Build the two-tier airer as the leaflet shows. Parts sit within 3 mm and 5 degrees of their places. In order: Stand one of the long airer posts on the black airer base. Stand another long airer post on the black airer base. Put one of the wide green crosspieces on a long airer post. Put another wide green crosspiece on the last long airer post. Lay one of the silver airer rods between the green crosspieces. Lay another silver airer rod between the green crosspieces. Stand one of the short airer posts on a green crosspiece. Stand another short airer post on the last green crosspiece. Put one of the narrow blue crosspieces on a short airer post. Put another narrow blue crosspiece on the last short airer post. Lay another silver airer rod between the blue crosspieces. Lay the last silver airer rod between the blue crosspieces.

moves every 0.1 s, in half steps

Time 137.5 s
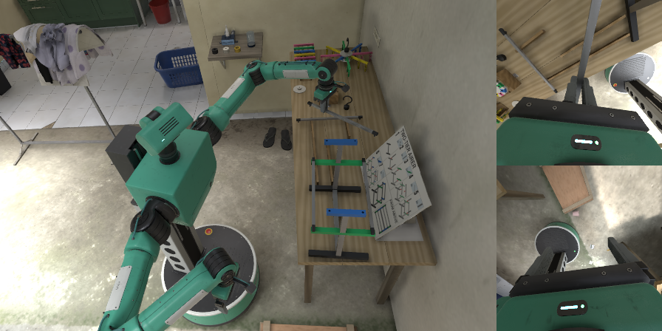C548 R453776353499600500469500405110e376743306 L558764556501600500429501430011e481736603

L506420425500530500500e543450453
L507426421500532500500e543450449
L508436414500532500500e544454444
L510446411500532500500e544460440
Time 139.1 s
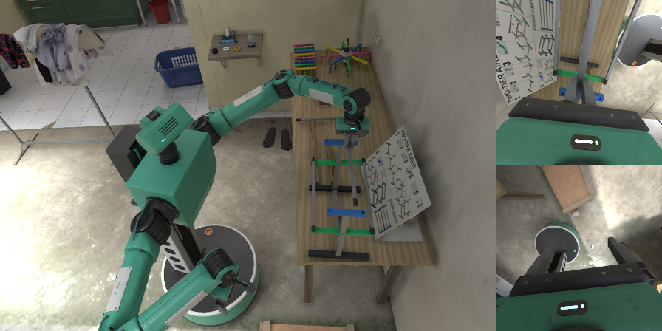C548 R453777353499600500469500405110e376743306 L567743476500600501401499511011e512714546

L500498488
hold
hold
hold
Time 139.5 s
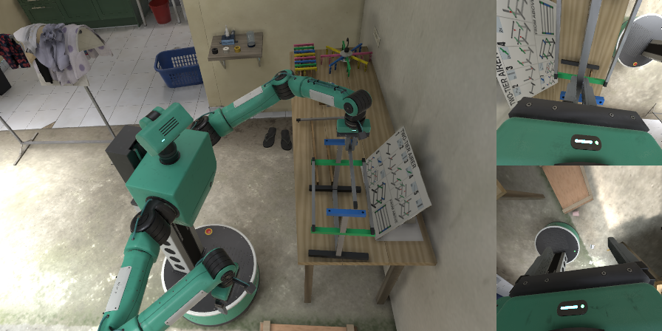C548 R453776353499600500469500405110e376743306 L568743473500600500401500512011e512714545

hold
L497500505
hold
hold
hold
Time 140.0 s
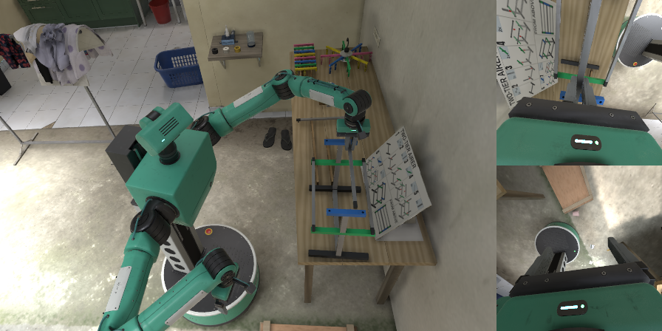C548 R453776353499600500469500405110e376743306 L568744474500600500401500512011e512714545

hold
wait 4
L508502502
L521508500
L533516498498502499500
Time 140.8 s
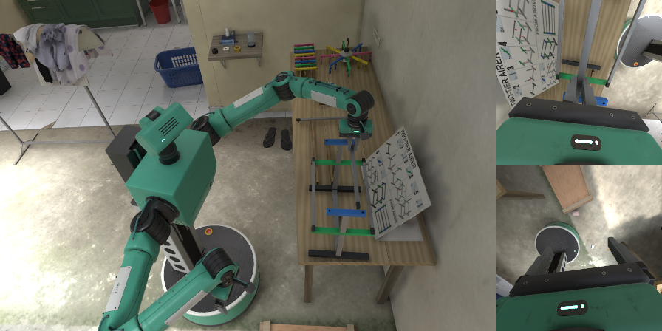C548 R453776353499600500469500405110e376743306 L571745473500600500401500512011e513715544

L536520498
L523516500
L508512502
L499510502
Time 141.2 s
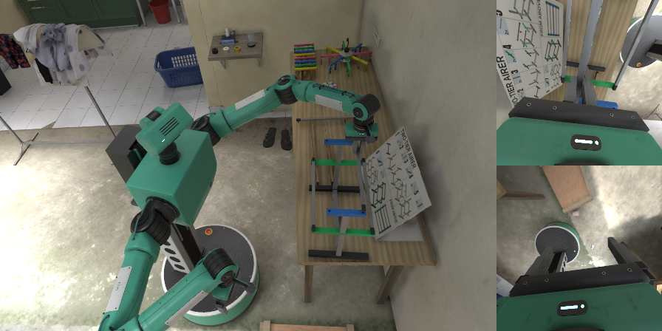C548 R453777353499600500469500405110e376743306 L575749473500600500401500513011e514717541

L496510502
L498510503500500500500
L499510502
L499512502
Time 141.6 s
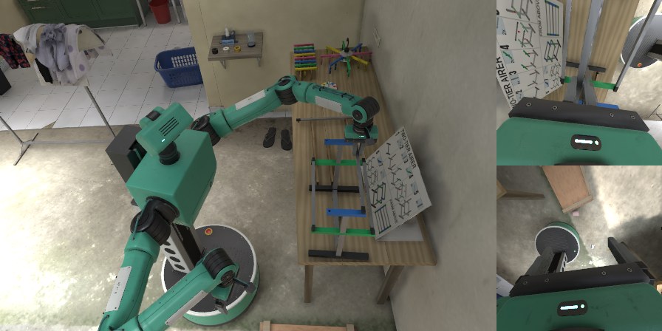C548 R453776353499600500469500405110e376743306 L575752473500600500401500513011e515719541

L496510502
L496506502
hold
hold
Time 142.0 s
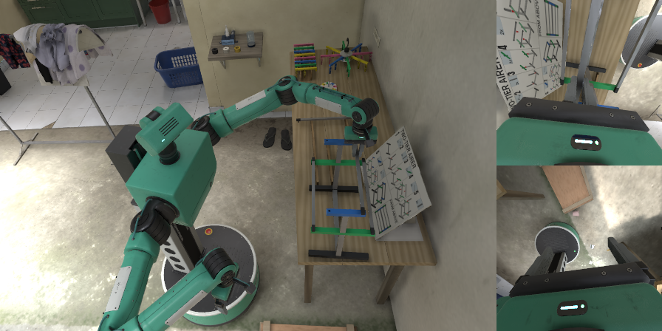C548 R453776353499600500469500405110e376743306 L575753473500600500401500513011e515719542

L499500502500500500517
hold
L498498503
hold
hold
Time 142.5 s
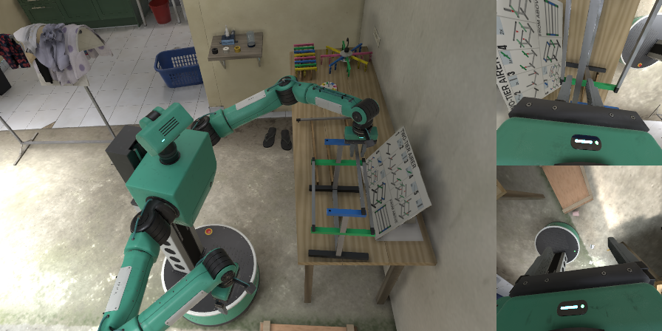C548 R453776353499600500469500405110e376743306 L575753473500600500401500513028e515719542

hold
L497486501
L496474502e498484487
L497464505
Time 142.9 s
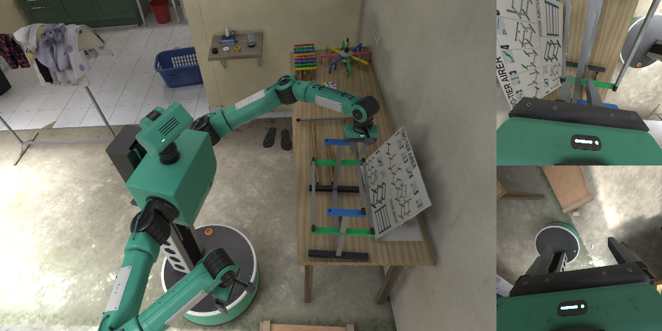C548 R453776353499600500469500405110e376743306 L575750473500600500401500513028e515718541

L496462514500498500500
L494470538500490500500
L492482565500482500497
L489492591500474500500e482500566
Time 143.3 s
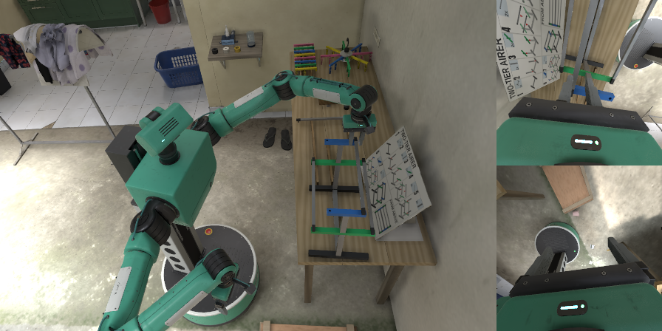C548 R453777353499600500469500405110e376743306 L574744482500600500400500503025e513716546

L485496605500470500500e478504578
L483502608500468500500e473510582
L483510608500468500500e472514581
L484518607500468500500e471520578
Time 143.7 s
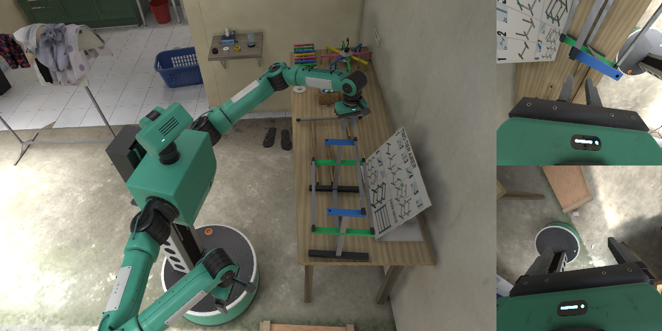C548 R453776353499600500469500405110e376743306 L571746506501600500402501479025e507717565

L485526605500468500500e469524574
L484534604500468500500
L481538600500468500500
L482544596501468503500
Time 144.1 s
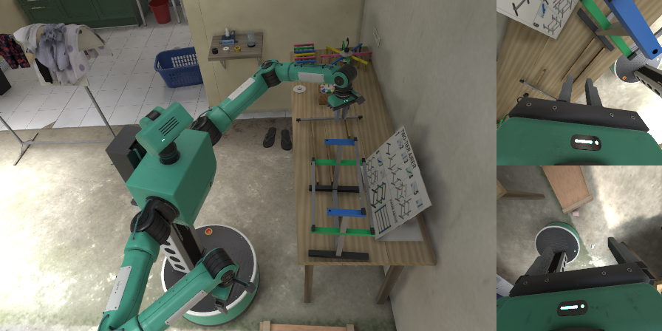C548 R453776353499600500469500405110e376743306 L568754528501600500410501456025e498724582

L481552593501468503500
L482556591500468500500e457532558
L481558588500468500500
L480558586500468500500
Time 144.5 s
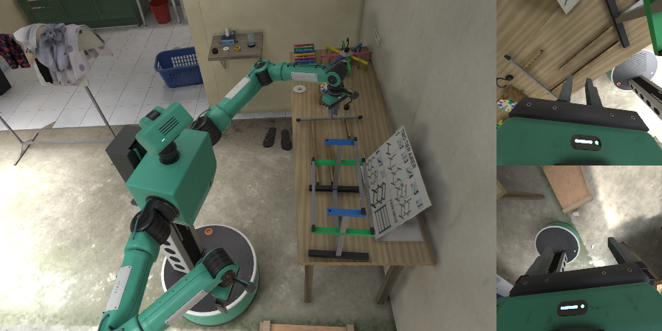C548 R453776353499600500469500405110e376743306 L565766547500600500423500436025e489732596

L482562587500468500500
L482562587500470500500
L481560588502470501500
L481558588502468501500
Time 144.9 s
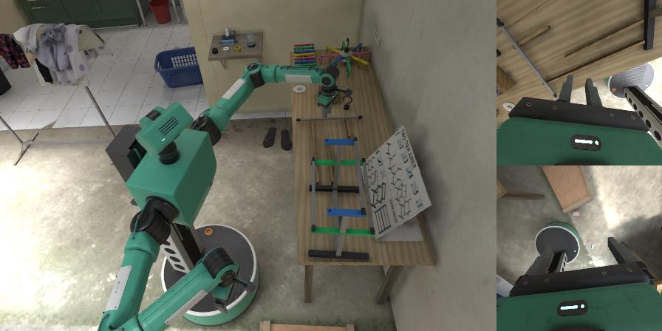C548 R453776353499600500469500405110e376743306 L562780567500600500441500419025e479740605

L482558587500468500500
L482560587501468498500
L482560587501468498500
L480560586500470500500
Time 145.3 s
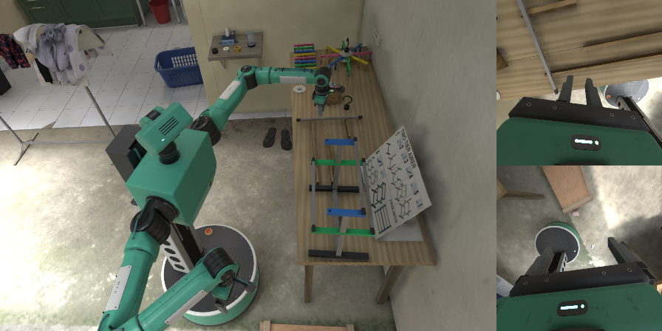C548 R453776353499600500469500405110e376743306 L558794586501600500462500408025e470747612

L480558586500470500500
L482558587500468500500
L482558587500468500500
L482554580501472498500
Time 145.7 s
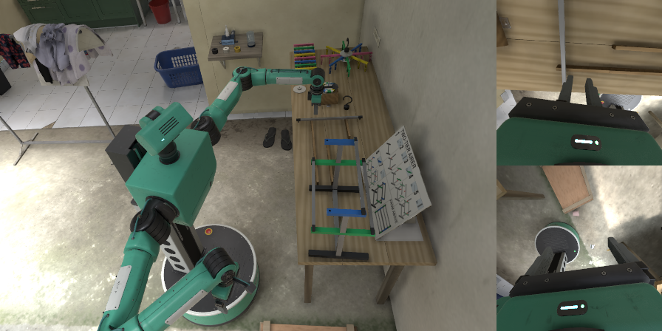C548 R453776353499600500469500405110e376743306 L555807605500600500484500401025e463751616

L484546567501476498500
L488532549500484500500
L492518530
L496506514
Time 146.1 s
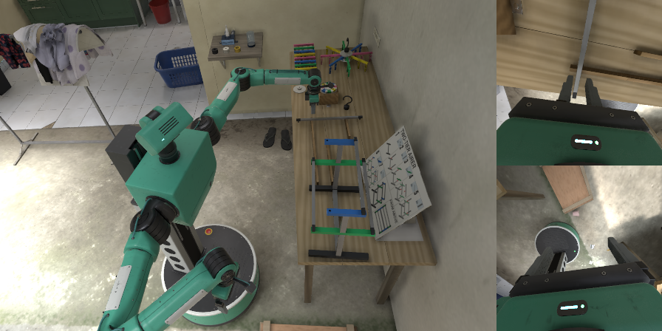C548 R453776353499600500469500405110e376743306 L553814614500600500494500400025e460752617

L498500503
hold
hold
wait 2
L498496496
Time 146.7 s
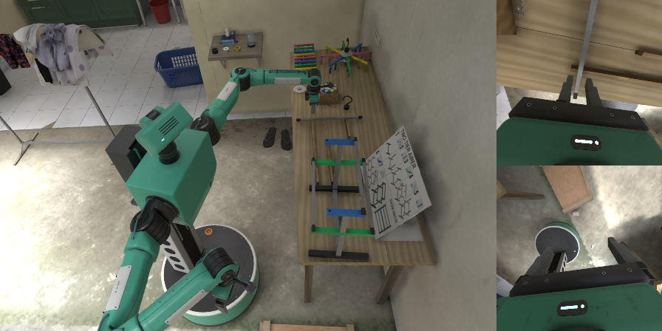C548 R453776353499600500469500405110e376743306 L553814614500600500494500400025e460752617

L499496495
L498496496
hold
hold
L498508499
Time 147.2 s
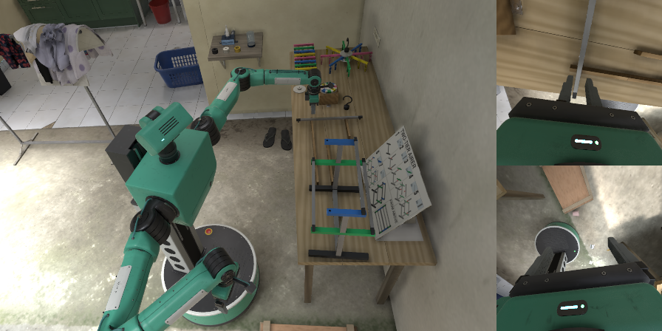C548 R453776353499600500469500405110e376743306 L553814614500600500493500400025e460752617

L498522499
L498536499
L498546499
L498544499
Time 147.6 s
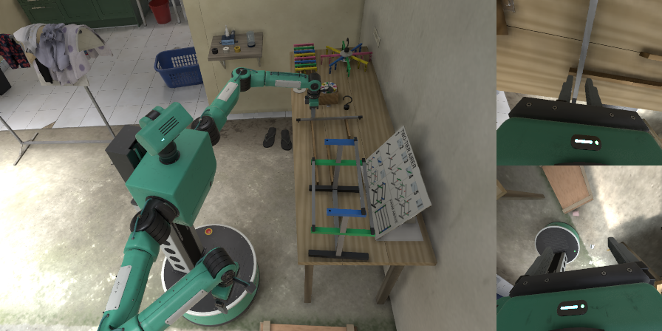C548 R453776353499600500469500405110e376743306 L553822614500600500494500400025e461752616

L498534499
L497524498
L497516498
L498508499
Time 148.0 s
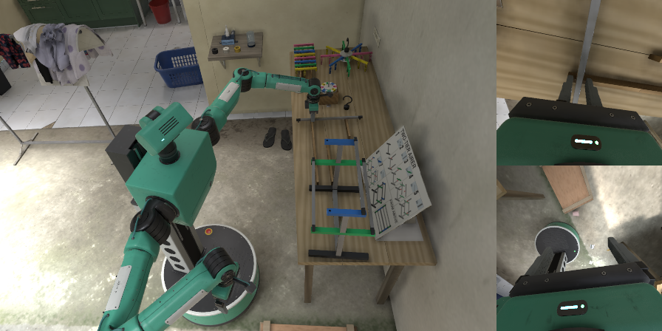C548 R453776353499600500469500405110e376743306 L553828614500600500493500400025e462753616

L498504499
L498500499
hold
L498496499501498498475
